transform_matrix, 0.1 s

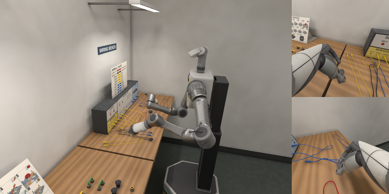R 515 -283 102, 47 -37 -80, -62 -79 0, 0, tips 18 42 123, 19 57 124, 7 48 68, -11 46 60. L 482 397 184, 35 -49 -80, -82 -57 0, 12, tips 16 -31 122, 18 -71 123, 7 -47 80, -11 -43 71. Base. Camera 122 1511 932, 23 -90 -37, -97 -25 2
right matrix: 0.629 -0.616 0.474 0.515 -0.492 -0.788 -0.371 -0.283 0.602 0.000 -0.798 0.102; gripper: 0.000; thumb: 0.018 0.042 0.123; index: 0.019 0.057 0.124; middle: 0.007 0.048 0.068; ring: -0.011 0.046 0.060
left matrix: 0.458 -0.819 0.346 0.482 -0.655 -0.574 -0.491 0.397 0.601 -0.002 -0.800 0.184; gripper: 0.012; thumb: 0.016 -0.031 0.122; index: 0.018 -0.071 0.123; middle: 0.007 -0.047 0.080; ring: -0.011 -0.043 0.071
base: 0.000 0.000 0.000

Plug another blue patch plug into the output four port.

right matrix: 0.629 -0.616 0.474 0.514 -0.491 -0.788 -0.372 -0.282 0.603 0.001 -0.798 0.102; thumb: 0.020 0.056 0.117; index: 0.022 0.043 0.117
left matrix: 0.459 -0.818 0.346 0.482 -0.655 -0.575 -0.491 0.397 0.601 -0.001 -0.799 0.184; thumb: 0.017 -0.031 0.123; index: 0.018 -0.070 0.124
